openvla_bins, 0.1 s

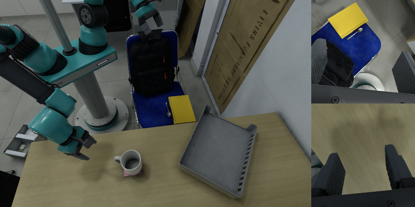R -269 181 655, 38 61 70, -21 79 -58, 58. L -9 -391 849, 49 79 37, -59 61 -53, 94. Camera 1509, 1 -58 -81

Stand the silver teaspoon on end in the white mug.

119 124 125 128 128 128 158 128 128 128 128 128 128 255
